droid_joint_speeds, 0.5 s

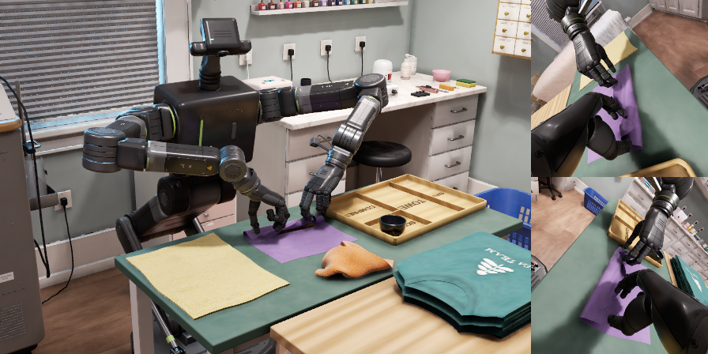R joints 109 45 -103 109 107 -47 -22, 464 -79 37, 0 0 -100, 19 98 0, 40, tips 15 19 124, 24 75 125, 6 73 125, -10 41 64, -22 40 57. L joints 116 44 -112 108 116 -42 -30, 467 85 37, 0 0 -100, -16 99 0, 46, tips 15 -16 124, 24 -77 125, 6 -77 125, -10 -40 63, -22 -40 57. Torso joints 172. Base. Camera 1704 -1001 738, -76 56 -34, 59 81 1

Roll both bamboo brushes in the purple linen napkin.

[-0.14, -0.22, 0.13, -0.67, 0.26, -0.21, -0.50, 0.54, 0.000, 0.000, 0.000, 0.000, 0.000, 0.000, 0.000, 0.000, 0.000, 0.000, 0.000, 0.003, 0.000, -0.002, 0.002, -0.20, -0.28, 0.15, -0.71, 0.26, -0.23, -0.45, 0.54, 0.000, 0.000, 0.000, 0.000, 0.000, 0.000, 0.000, 0.000, 0.000, 0.000, 0.000, 0.003, 0.000, 0.000, 0.000, -0.001, 0.000, 0.000, 0.000]
